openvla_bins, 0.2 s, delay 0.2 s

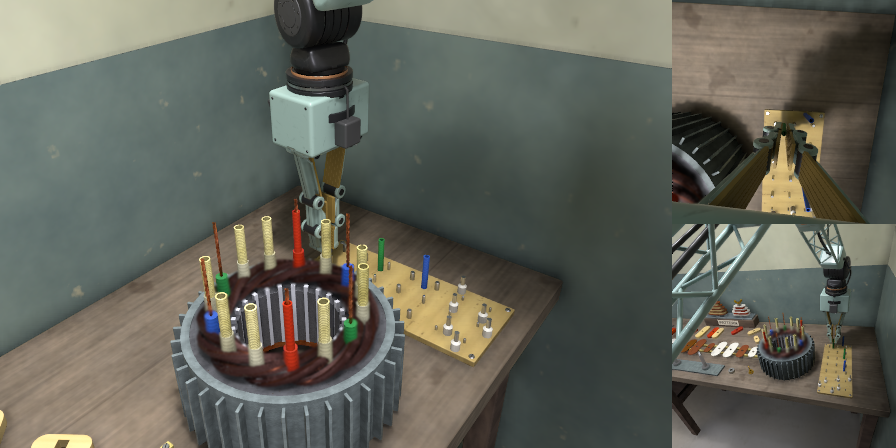R -19 18 909, 1 85 52, 67 -39 63, 8. Camera 565, -1 -85 -52

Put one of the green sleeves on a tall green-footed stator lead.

127 116 120 128 131 130 8
